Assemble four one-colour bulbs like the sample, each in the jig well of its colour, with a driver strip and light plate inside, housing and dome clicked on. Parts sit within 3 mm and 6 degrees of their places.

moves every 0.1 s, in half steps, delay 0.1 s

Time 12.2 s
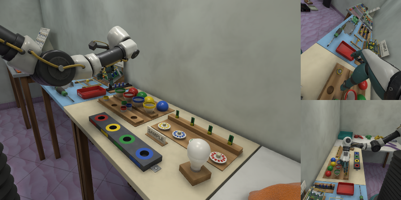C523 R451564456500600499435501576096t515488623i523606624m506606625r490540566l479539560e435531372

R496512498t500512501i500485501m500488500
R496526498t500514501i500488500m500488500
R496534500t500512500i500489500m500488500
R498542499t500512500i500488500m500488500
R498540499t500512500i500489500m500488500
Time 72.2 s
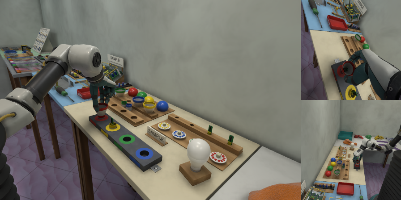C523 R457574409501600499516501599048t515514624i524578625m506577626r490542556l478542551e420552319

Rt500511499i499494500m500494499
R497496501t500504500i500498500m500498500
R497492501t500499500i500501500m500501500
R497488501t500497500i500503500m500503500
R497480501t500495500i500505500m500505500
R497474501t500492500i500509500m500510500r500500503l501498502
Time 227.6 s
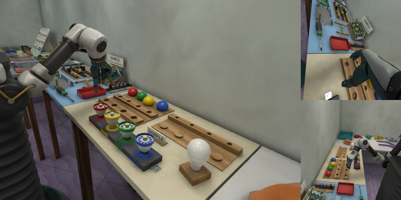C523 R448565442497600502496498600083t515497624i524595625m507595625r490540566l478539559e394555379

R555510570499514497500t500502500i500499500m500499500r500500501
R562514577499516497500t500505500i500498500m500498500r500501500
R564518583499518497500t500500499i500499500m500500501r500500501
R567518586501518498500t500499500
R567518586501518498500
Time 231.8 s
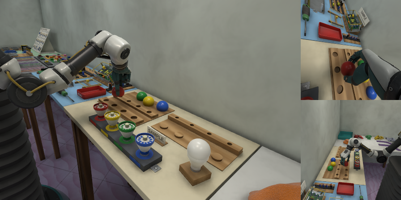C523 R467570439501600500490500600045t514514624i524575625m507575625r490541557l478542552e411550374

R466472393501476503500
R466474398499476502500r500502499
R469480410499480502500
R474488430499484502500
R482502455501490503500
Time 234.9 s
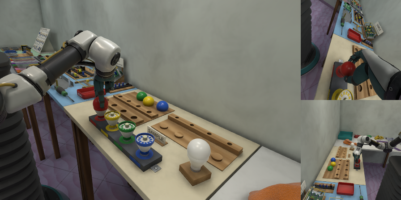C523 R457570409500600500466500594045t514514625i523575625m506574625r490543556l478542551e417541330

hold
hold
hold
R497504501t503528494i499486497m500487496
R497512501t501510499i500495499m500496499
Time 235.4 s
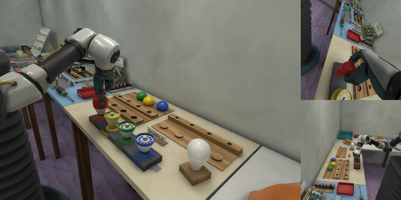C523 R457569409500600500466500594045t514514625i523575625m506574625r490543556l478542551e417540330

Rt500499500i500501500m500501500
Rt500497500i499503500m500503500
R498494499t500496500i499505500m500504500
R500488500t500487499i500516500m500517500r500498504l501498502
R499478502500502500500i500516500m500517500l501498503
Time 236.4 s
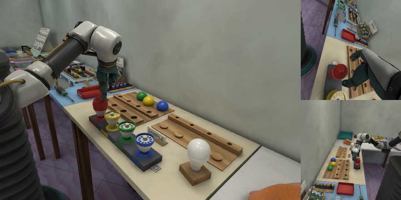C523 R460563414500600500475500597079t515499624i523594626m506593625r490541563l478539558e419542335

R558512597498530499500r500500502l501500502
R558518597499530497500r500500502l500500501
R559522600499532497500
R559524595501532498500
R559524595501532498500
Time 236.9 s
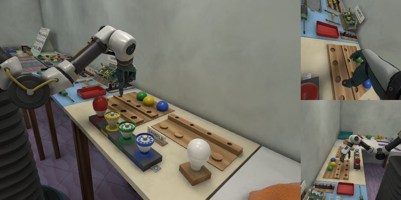C523 R475567438499600500500500600078t515500624i523594626m506593625r490540566l479539560e417547370

R559524595499530497500
R559522595500530496500
R554522591500528496500
R547522577502526496500
R538520562501522498500
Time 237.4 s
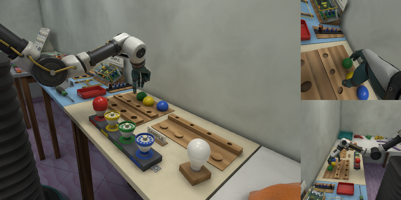C523 R489572459499600500522501597078t515500624i523594626m506593625r490540566l479539560e420538394

R524520539501516498500
R514518523
R505514509502504496500
hold
R498500499
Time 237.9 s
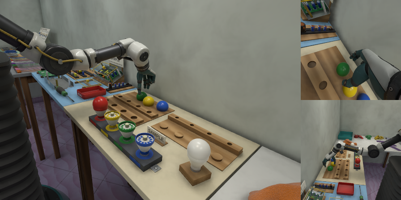C523 R495578469500600500533500594078t515500624i523594626m506593625r490540566l479539560e422531403

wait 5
R496496498
hold
hold
hold
R492510503t500506500i500496500m500495500
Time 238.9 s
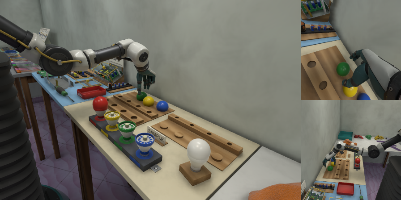C523 R495578468500600501534499594078t515500624i523594626m506593625r490540566l479539560e422531402

R488524508
R488534508t500506500i500496500m500495500
R494530504t500506500i500496500m500495500
R497522501t500505500m500495500
R498514499t500505500i500496500m500495500
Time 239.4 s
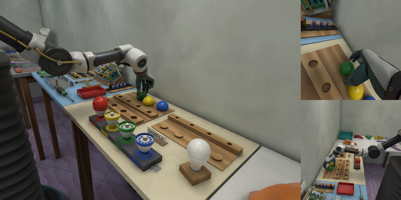C523 R494585469500600500534500594063t515508624i523588626m506586625r490540566l479539560e421531403

R498504499t500505500i500496500m500495500
Rt500504500i501496500m500495500
R496498500t500504500i501496500m500495500
Rt500499500i500495500m501500500
Ri500495500m500501500
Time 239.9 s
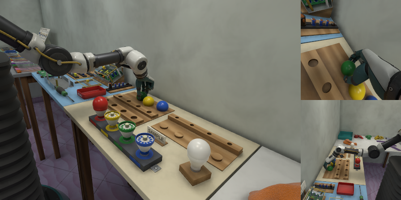C523 R494586469500600501534499594052t515513624i524582626m506580625r490540566l479539560e421531403

R498494499i500495500
R498486499t501514499i499495499m500494499r500500499l500500499
R496474498t502528495i499490498m500487497r500500497l501500497
R497460488500496500500t503538490i498484497m500483495
R494452473500490500500t502534491i498483497r500500497l501501497
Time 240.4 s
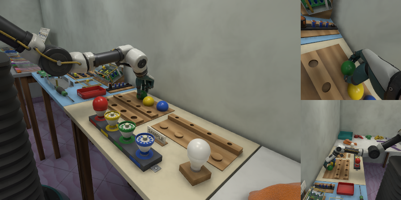C523 R494584469500600500533499594048t515516624i524579625m506579625r490540564l479539558e421532403

R495452446500482500500t503535490i498480496m499481495r500500497
R491460420500476500500r500500497l500500498
R491470400500474500500r500500497l500500498
R489476390499472502500
R490478389499472502500r500501497l500501498
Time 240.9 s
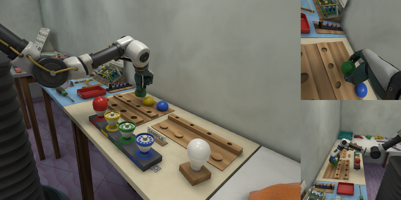C523 R492574452501600501517499599045t515517624i524578625m506577625r490540560l479540554e422538391

R490478389499472502500
R490480389500472500500
R488480388500470500500r499501498l500501498
R488480388499470502500
R490480389499472502500
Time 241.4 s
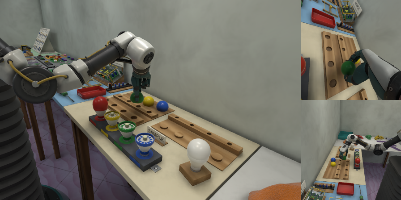C523 R490571427501600500495500600045t515517624i524578625m506577625r490541557l478541552e427541365

R490480389499472502500
R490480389499472502500
R490480389499472502500
R489480390502472501500
R490480393502472501500r500501500
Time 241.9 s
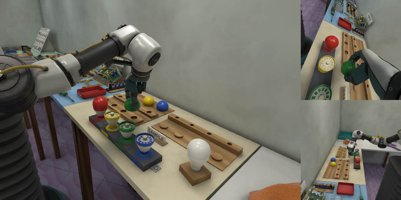C523 R488566397500600500469500595045t515517624i524578625m506577625r490542556l478541551e432531336

R491484400500474500500
R492490414499478502500
R493494431499484502500
R495504456499490502500
R496514479500494500500
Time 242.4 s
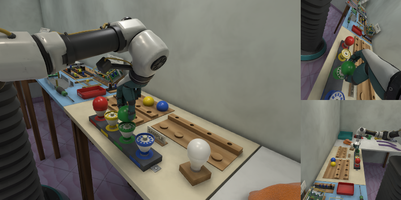C523 R486564375500600500451500587045t515517624i524578625m506577625r490542556l478541551e433514316

R496514494
hold
R497500501
hold
hold
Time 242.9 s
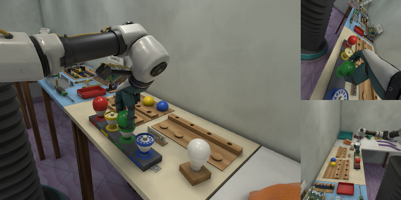C523 R486567374500600501450500586045t515517624i524578625m506577625r490542556l478541551e432514315

hold
hold
hold
R499496502
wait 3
R501502503498500499500
R502506505
R502510505
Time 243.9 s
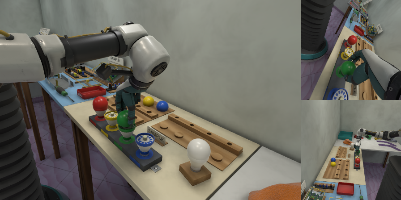C523 R486567374500600500450500587045t515517624i524578625m506577625r490542556l478541551e432515315

R499510502
R498510499
R497512501
R497514501
R496520500
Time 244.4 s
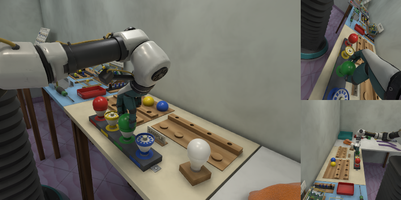C523 R487570374500600500450500587045t515517624i524578625m506577625r490542556l478541551e432518318

R496526498
R498530499
R498532499
R498534499t503533491i499484497m500485496
Rt502528494i499488498m500488498
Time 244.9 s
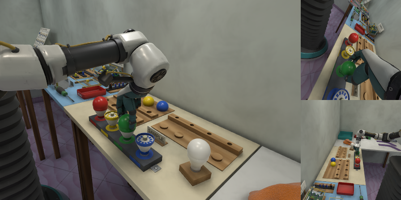C523 R486571375501600500450500586045t515516624i523577625m506576624r490542556l478541551e432519319

R499530497t502522496i499491499m500491499r500500501l500500501
R497516497t501518498i499493500m500493500r500500502l501499502
R496500498498498504500
R498490499499492502500t502519497i499491499m500492499r500499502l501499502
R497482501500484500500t502521496m500490498
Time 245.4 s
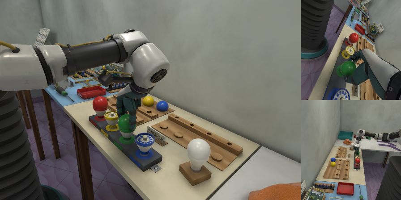C523 R486571374501600500449500586047t515515624i524578625m506577624r490542558l479541552e432519319

R497482503498482499500
R497484503498482499500t501522495i499489498m500489497
Rt501523495i499488498m500488497
R497496501500494500500t501525495
Rt502526495i499487498m500487497r500501499l500501499
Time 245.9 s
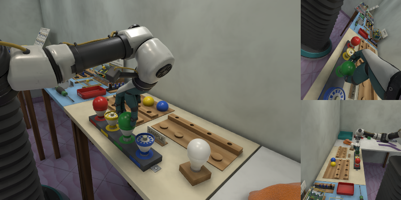C523 R486568374500600500439500579047t515516624i524578625m506577625r490541559l479540554e433520322

hold
Rt502528494i499486498m500486497
R496500500t501514498i499493499m500493499
R496508498t500499500i499500500m500500499r500499501l500499501
R498510499t500498500i500502500m500502500
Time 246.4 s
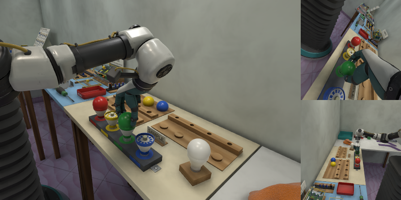C523 R486569374500600500438500579047t515515625i524578625m506577625r490542558l478541553e433520322

Rt500497500i500504500m500504500
R497496501t500491500i500510500m500510501r500500502l501500501
R497492501t500484499i500516499m500518500r500499504l500500503
R497484501500502500500t500489500i500510500m500511500r500499505l500500503
R498470504500506500500r500499503l500500503
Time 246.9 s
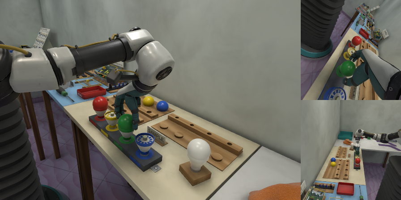C523 R486570374500600500438500579076t514502624i524592625m506593625r490541562l478540556e433521323

R500462515500514500500r500500502
R506458537500524500500t501501500r500500502l500500502
R510466561500532500500
R515482581500536500500t500501500
R517500590500540500500l501499501
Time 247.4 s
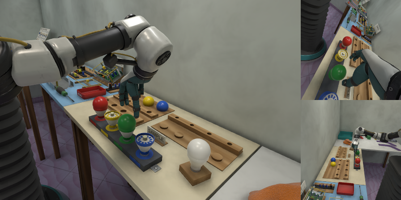C523 R488562382500600500453500588078t515500625i524593626m506594625r490540566l478540559e434519323

R517510595500542500500
R518514593501540498500
R518514593501540498500
R517516590501540498500
R517516590501542498500
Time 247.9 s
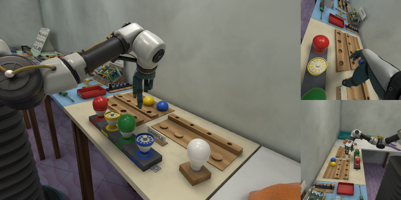C523 R493565403499600500483500599078t515500625i524593626m506594625r490540566l479539560e433532341

R516516592499542497500
R516516592498540499500
R516516592498540499500
R517516590501540498500
R517516590501540498500
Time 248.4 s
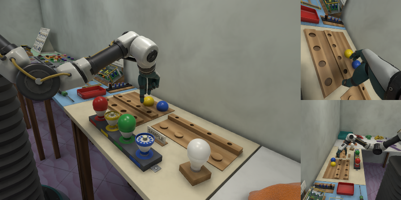C523 R499570428499600500522501598078t515500625i524593626m506594625r490540566l479539560e429539366

R517516590501540498500
R515516585499538497500
R514518574499534497500
R508518556499528497500
R506518535499520497500
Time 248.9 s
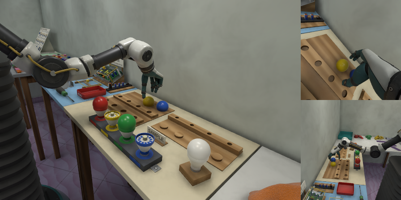C523 R503574449499600500551500586078t515500625i524593626m506594625r490540566l479539560e424538388

R503514519
R499508506501504498500
R497502501
R496500498
hold
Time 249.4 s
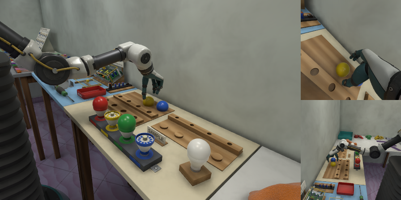C523 R504578453500600500557500582078t515500625i524593626m506594625r490540566l479539560e423536393

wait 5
R496496498
hold
R498496499
hold
hold
R493510506t500504500i500496500m500495500
R490524509
R488532508t500504500i500496500m501495500
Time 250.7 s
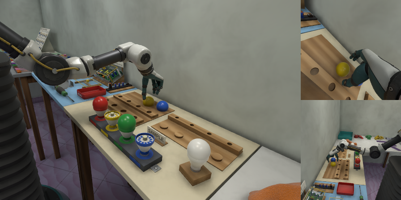C523 R504578453500600500557500582076t515501625i524592626m506593625r490540566l479539560e422537393

R494530504t500504500i500496500m501495500
R497524501t500504500i500496500m500495500
R497516501t500504500i500496500m500495500
Rt500504500i500496500m500495500
Rt500504500i500495500m500495500
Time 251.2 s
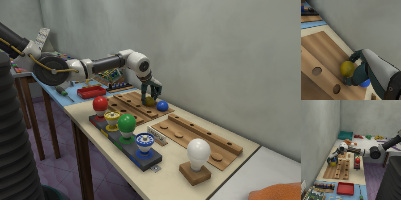C523 R503585454500600500557500582063t515507625i524586626m506585625r490540566l479539560e421537394

Rt500504500i500496500m500495500
Rt500504500i500495500m500495500
Rt500504500i500495500m500495500
Rt500499500i500495500m500501500
Rt500505499i500498499m500497499
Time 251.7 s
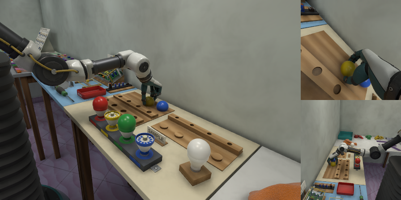C523 R503586454500600500557500582052t515512625i524579626m506578625r490540566l479539560e421537394

Rt501520497i499492498m500491497r500500498l500500498
R498486499t502533493i499486498m499485496r500500497
R495472496500502500500t503536491i498483497m499483495r500500497l501500497
R488460482500508500500t503536490i498481496m499481494r500500497
R477458462500518500500i498480496r500500497l501501497
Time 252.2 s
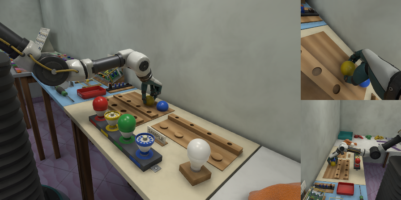C523 R503584454500600500557500582046t515515624i524577625m506576625r490540563l479539557e421537394

R465460435500528500500m500481495r500500497
R454462415500534500500r500500497l500500498
R449466401499538502500r500500497l500500498
R447468396499540502500
R445468395497542501500
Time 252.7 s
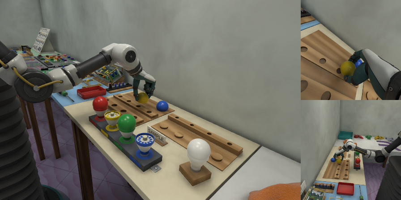C523 R494575438500600501575499567045t516515624i524576625m506575625r490540559l479540554e411549381

R445468395497542501500t502536490m500482494r500501499l500501499
R446468398500542500500
R447468396500542500500
R446470398499540502500r499501499l500501499
R449472401497538501500
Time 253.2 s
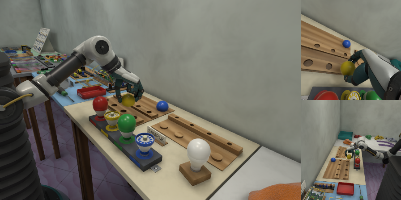C523 R481568412501600501593499536045t515515624i524576625m506575625r491541557l479541552e400556360

R456480415497534501500
R465486430497528501500r500501499
R477502457499518502500
R487512479499510502500
R494514493
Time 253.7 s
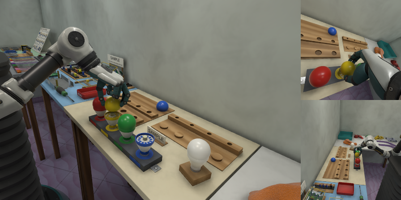C523 R471564392501600501599499511045t515515624i524576625m506575625r490542556l478542551e396555341

hold
R499502502
hold
hold
hold
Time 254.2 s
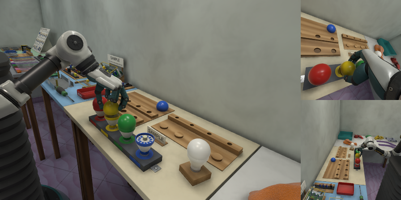C523 R471566391500600500600500509045t515515624i524576625m506575625r490542556l478542551e394555340

hold
hold
R500498504
hold
R500498504
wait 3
R498502499
R501506498
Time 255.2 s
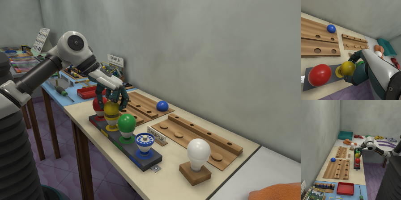C523 R471567392500600500600500509045t515515624i524576625m506575625r490542556l478542551e394555341

R501510498
R500510500
R497510501
R497512503
R498514504
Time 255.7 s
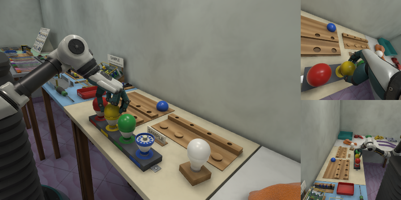C523 R471569391500600500600500509045t515515624i524576625m506575625r490542556l478542551e393555340

R497520501500500500500
R497526501
R497532501
R497534501
R497536501t503533492i499484497m500485496r500501500
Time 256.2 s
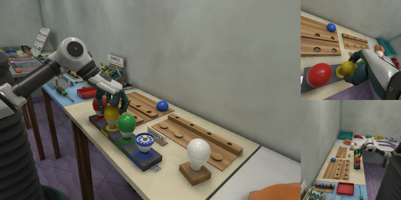C523 R472570391502600501600498509045t515515624i524575625m506575624r490542556l478542551e392555340

Rt502527494i499487497m500487497
R497532501t502522496i499490498m500490498r500500501l500500501
R497518501t501518498i499492499m500492499r500499502l501499502
R496500498
R496490500499506502500t502521498i499491499m500491499r500500502
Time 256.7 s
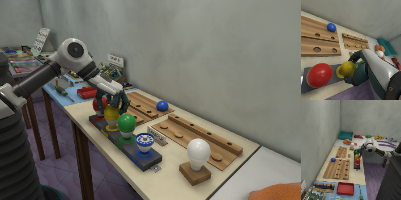C523 R472571392501600501600499509046t515513624i524575625m506574624r490542557l478541552e392555340

R496484500499512502500t502522497m500490498l500500501
R496482505500514500500t502523496i499489498m499489497
R496486505498512499500
R497494503500508500500t501525495i498487497m500487496
hold
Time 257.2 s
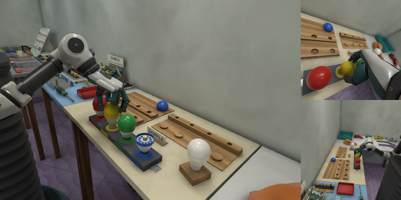C523 R471568391500600500600500502046t515514625i524576625m506575625r490542559l478541554e392556344

Rt501527494i499487497m500487496r500500499l500500499
hold
hold
R498504504t501514498i499493499m500493498
R499510502t500499500i499500500m500499500r500500501l500500501
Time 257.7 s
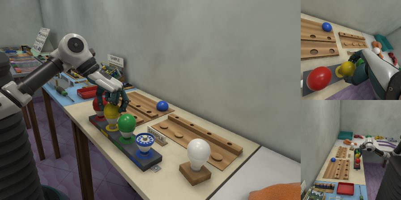C523 R471568391500600500600500499046t515514624i524575625m506575625r490542558l478541553e392556345

R497510501t500498500i500502500m500502500
R497502501t500497500i500504500m500504500
R497494501t500492500i500511500m500512500r500499502l500500501
R499488502t500485500i500518500m500520500r500498503l501498503
R499476502t500491500i500512500m500514500r500498503l501499504
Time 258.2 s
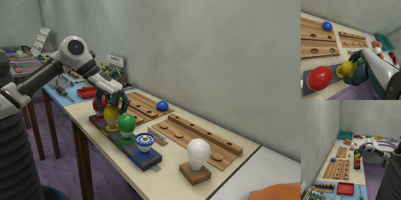C523 R471570391500600501600500499057t515509625i524582625m506581625r490542560l478541554e391556345

R502464505498498499500m500505500r500499503l501499504
R512450516498496499500l500500502
R526446531500496500500t500501500r500500502l500500502
R548462554500494500500r500500502l500500501
R566486573500492500500
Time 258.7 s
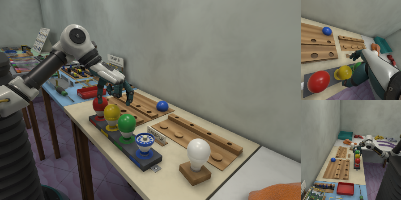C523 R474561394500600500600500501079t515500625i524593625m506594625r490540564l479539559e398556350

R577510584500492500500
R579522585500492500500
R579528585501492498500
R579530585501492498500
R577532584501492498500
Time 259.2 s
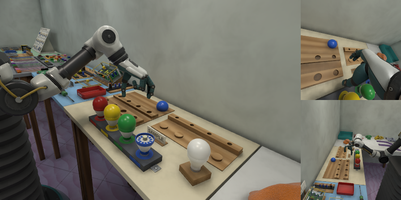C523 R493563413500600500600500508078t515500625i524593625m506594625r490540566l479539559e409552372

R577530584501492498500
R574530580501492498500
R571530577501492498500
R563530567501494498500
R548526554501496498500
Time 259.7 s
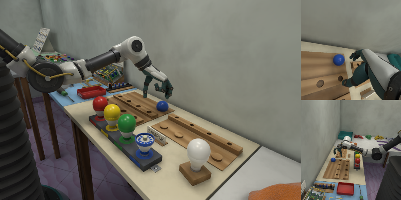C523 R512571433499600500599501515078t515500625i524593625m506594625r490540566l479539559e420540390

R532522536
R517520521501498498500
R506514507
hold
R497498501
